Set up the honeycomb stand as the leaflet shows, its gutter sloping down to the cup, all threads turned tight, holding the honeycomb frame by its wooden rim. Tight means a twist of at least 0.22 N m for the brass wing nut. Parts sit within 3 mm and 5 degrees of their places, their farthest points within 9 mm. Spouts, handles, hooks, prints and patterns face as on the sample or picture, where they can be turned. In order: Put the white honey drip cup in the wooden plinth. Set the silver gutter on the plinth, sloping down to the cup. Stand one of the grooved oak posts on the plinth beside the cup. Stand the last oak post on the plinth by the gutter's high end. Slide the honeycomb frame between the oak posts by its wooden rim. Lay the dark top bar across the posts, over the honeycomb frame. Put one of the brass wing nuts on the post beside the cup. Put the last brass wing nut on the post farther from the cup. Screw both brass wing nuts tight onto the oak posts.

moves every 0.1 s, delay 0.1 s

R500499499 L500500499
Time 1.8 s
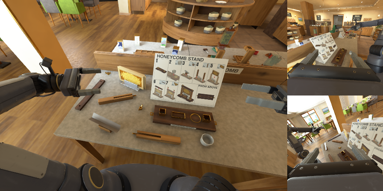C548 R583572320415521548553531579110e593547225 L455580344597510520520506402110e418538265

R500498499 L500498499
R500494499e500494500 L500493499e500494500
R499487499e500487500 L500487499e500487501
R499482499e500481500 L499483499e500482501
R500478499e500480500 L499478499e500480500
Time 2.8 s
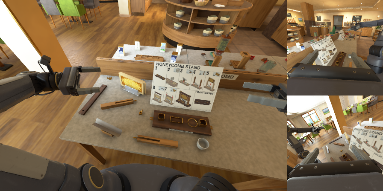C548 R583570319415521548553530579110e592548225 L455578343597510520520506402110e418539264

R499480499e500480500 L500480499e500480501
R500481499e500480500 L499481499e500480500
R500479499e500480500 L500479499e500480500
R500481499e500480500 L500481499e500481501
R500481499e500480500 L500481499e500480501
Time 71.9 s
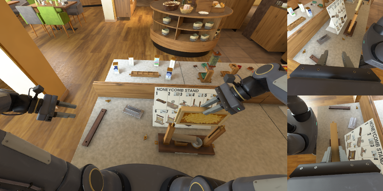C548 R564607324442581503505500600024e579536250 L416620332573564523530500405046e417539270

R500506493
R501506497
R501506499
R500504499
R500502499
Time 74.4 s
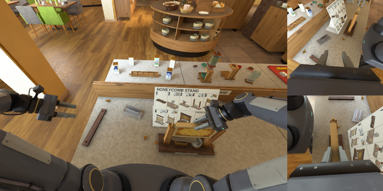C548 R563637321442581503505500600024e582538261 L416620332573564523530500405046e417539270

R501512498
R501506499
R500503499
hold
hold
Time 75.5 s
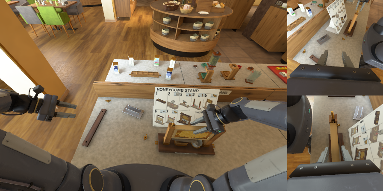C548 R563643321442581503505500600042e583539266 L416620332573564523530500405046e417539270

hold
hold
R500500499
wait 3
R502492499 L500502500501498499516
R504482499 L500507503502496498500
R505471498500501501500 L500517509504490495500
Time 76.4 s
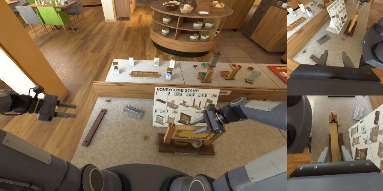C548 R563642321442581503506500600042e583539265 L416621332573564524531500405046e417539270

R506462499500502501500 L499528516506483492500
R506457500501504502500 L497536520508479490500
R508457500501506504500 L496541522509476489500
R524469498501507505500 L495544522508475490500
R543485497502508505500 L495545522505475493500
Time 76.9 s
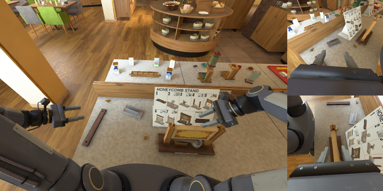C548 R567622321440579507511500599042e580537253 L416636342570548553559503419062e411545282

R555497497502508506500 L494547522499476498500
R559501496501508506500 L494550521493476502500
R560502496501508505500 L494552520487477505500
R561502496501509505500 L494552518483479507500
R561502496501509505500 L494548516483481507500
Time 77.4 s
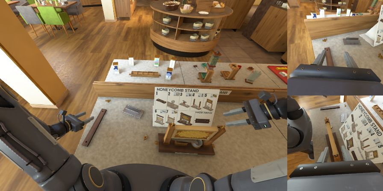C548 R595619320434573519526499596042e584539261 L412664354541551576589499453062e403558297

R558502496502508505500 L495540513485484506500
R554502495502507505500 L497526508490489505500
R546502496501506504500 L499512503495494503500
R531501497501505503500 L499504500
R514500498 L499500500
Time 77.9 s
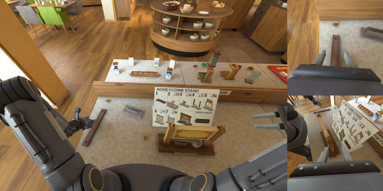C548 R626620318431566530540500592042e599551274 L410682359516570569597500477062e407564308

R504499499
hold
hold
hold
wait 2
L499499499
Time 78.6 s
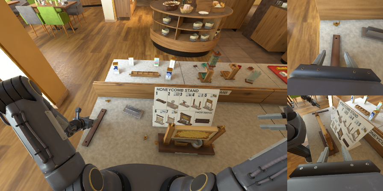C548 R630620318431565532542500591042e601553276 L410682360516571569597500477062e407564308

hold
R499499500
hold
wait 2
L501507501
L502515503
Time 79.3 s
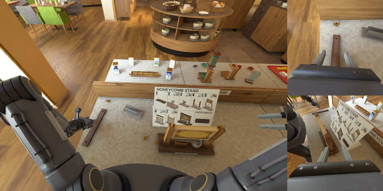C548 R630620318431565532542500591042e601553276 L410683360516570569597500477062e407564308

L504523505500499500500
L504528505
L503528505
L502524504500500500460
R500499498 L501516503500500500460
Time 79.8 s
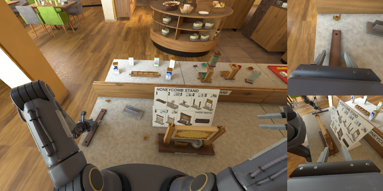C548 R630620318431565532542500591042e601553276 L412696363516571569598500478062e406575317

L500509501500500500460
hold
L500500499500500500460
L499500500500500500490
L499500500500500500490
L500500499500500500490
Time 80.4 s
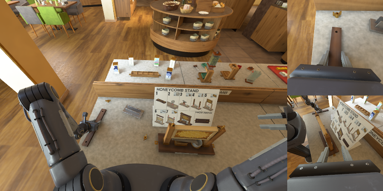C548 R630620318431565532542500591042e601553276 L412700364516571569598500478039e406580320

hold
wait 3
L500493499
L501485499
L510477498500502500500
L522472496500505500500
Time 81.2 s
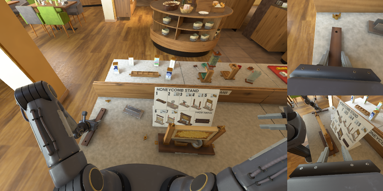C548 R630620318431565532542500591042e601553275 L413696363516571569597500478039e406577319

L539471494500509500500
L553471492500513500500
L559472491500514500500
L561472490500514500500
L559473489500514499500
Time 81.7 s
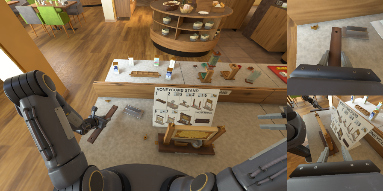C548 R630620318431565532542500591042e601553276 L438680360529571564591500459039e416562313

L560472489500514499500
L560472489500514500500
L561472489500515500500
L560472489500515499500
L558472490500514499500
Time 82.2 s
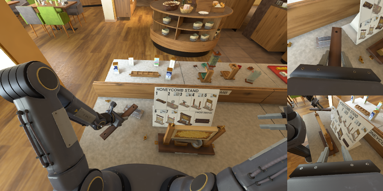C548 R630620318431565532542500591042e601553276 L471665354545571554576500436039e428550306

L558472490500513500500
L559472489500514500500
L558472488500514499500
L557473489500514499500
L557473489500514499500
